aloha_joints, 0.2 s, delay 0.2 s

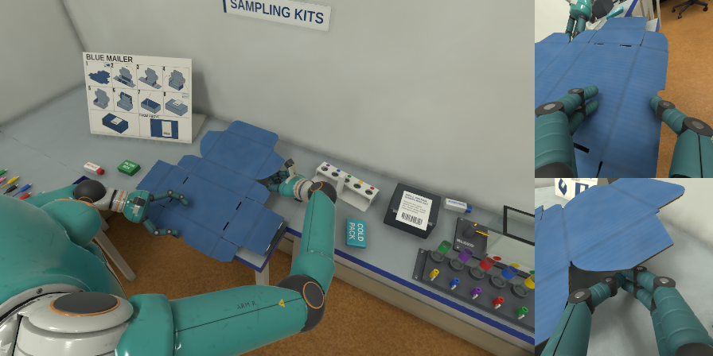R joints 53 42 -36 61 113 -50 18, 630 -152 40, 37 79 -49, 91 -42 0, 0, tips 0 -6 145, 12 3 146, -12 3 146. L joints 15 37 -34 126 40 -44 51, 376 25 26, 46 -73 -50, -87 -25 -43, 71, tips 0 45 145, 12 -43 147, -12 -44 147. Torso joints 471. Base. Camera 63 -462 724, 59 35 -72, 50 -87 -1
[0.257, 0.639, -0.592, 2.194, 0.704, -0.766, 0.887, 0.56, 0.000, 0.045, 0.145, 0.012, -0.043, 0.147, -0.012, -0.044, 0.147, 0.919, 0.738, -0.634, 1.071, 1.975, -0.874, 0.306, 0.00, 0.000, -0.006, 0.145, 0.012, 0.003, 0.146, -0.012, 0.003, 0.146, 0.471, 0.000, 0.000, 0.000]

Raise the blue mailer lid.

[0.257, 0.633, -0.596, 2.182, 0.687, -0.764, 0.880, 0.55, 0.000, 0.043, 0.146, 0.012, -0.043, 0.147, -0.012, -0.042, 0.147, 0.969, 0.622, -0.646, 0.967, 1.946, -0.840, 0.281, 0.00, 0.000, -0.005, 0.144, 0.012, 0.002, 0.145, -0.012, 0.002, 0.145, 0.470, 0.000, 0.000, 0.000]
